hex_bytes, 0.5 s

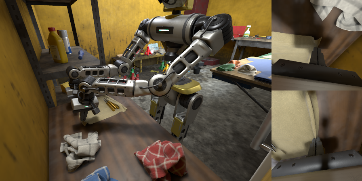R -345 429 649, -6 100 3, -84 -4 -54, 2. L -273 416 509, -35 93 12, -80 -22 -56, 1. Base. Camera 1269, -1 46 89, 100 2 0

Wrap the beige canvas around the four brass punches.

800800800800800800FFF800800800800800800FFF800800800
